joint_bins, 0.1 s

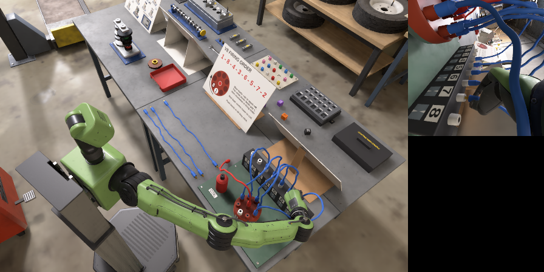R joints -28 99 51 60 34, 483 -651 980, 68 -23 -69, 42 90 12, 2, tips 17 36 123, 16 61 125, 7 45 63, -10 43 56. Torso joints 599. Base. Camera -151 -642 2113, 46 36 -81, 61 -79 0

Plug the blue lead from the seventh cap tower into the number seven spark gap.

128 128 128 128 127 0 128 128 128 128 128 128 128 128 128 128 128 128 128 128 128 128
